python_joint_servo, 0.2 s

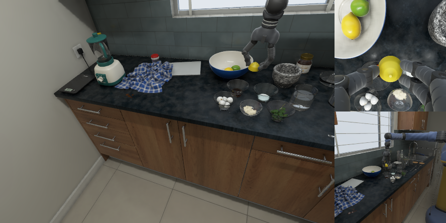R joints 111 94 -109 101 -85 -2 -76, 546 -783 160, 12 1 -99, -99 12 -12, 36, tips 0 -31 176, 15 27 178, -15 28 178. Torso joints 821. Camera 570 125 641, 37 -65 -66, -91 -38 -14
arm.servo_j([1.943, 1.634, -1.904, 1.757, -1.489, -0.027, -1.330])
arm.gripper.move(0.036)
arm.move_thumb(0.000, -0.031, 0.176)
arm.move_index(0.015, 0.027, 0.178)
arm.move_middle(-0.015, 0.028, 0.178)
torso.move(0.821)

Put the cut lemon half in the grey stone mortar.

arm.servo_j([1.869, 1.637, -1.833, 1.754, -1.495, -0.022, -1.337])
arm.gripper.move(0.022)
arm.move_thumb(0.000, -0.025, 0.175)
arm.move_index(0.015, 0.022, 0.177)
arm.move_middle(-0.015, 0.022, 0.177)
